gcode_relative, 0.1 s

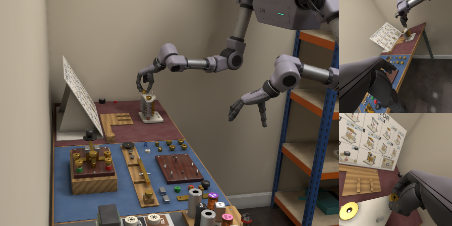R 512 -338 132, 3 -3 -100, 60 -80 4, 18, tips 15 31 124, 22 65 125, 5 63 125, -12 42 56, -28 39 51. L 369 289 188, 3 -4 -100, -64 77 -5, 96, tips 15 12 123, 26 -105 124, 5 -106 125, -16 -106 122, -40 -102 103. Base. Camera 1276 1428 721, -43 -84 -34, -90 44 5

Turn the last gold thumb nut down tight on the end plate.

T1 G91 G1 X0.4 Y0.5 Z-0.1 A-0.1 B-0.1 C-10.1 S2.8
